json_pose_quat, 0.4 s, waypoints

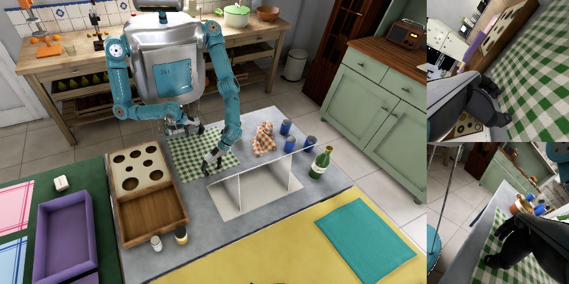R 304 33 19, 0 0 -100, 16 99 0, 48, tips 15 15 124, 21 78 125, 4 78 125. L 578 30 18, 15 0 -99, -9 100 -1, 48, tips 15 -15 124, 21 -78 125, 4 -78 125. Base. Camera 1191 -248 928, -62 28 -73, 40 92 2
{"right": {"position": [0.304, 0.033, 0.019], "rotation": [0.001, -0.078, -0.997, -0.001], "gripper": 0.048, "thumb": [0.015, 0.015, 0.124], "index": [0.021, 0.078, 0.125], "middle": [0.004, 0.078, 0.125]}, "left": {"position": [0.578, 0.030, 0.018], "rotation": [0.077, -0.047, 0.996, -0.003], "gripper": 0.048, "thumb": [0.015, -0.015, 0.124], "index": [0.021, -0.078, 0.125], "middle": [0.004, -0.078, 0.125]}, "base": [0.000, 0.000, 0.000]}

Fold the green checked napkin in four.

{"right": {"position": [0.304, 0.033, 0.014], "index": [0.021, 0.079, 0.125]}, "left": {"position": [0.580, 0.031, 0.012], "index": [0.021, -0.079, 0.125]}}
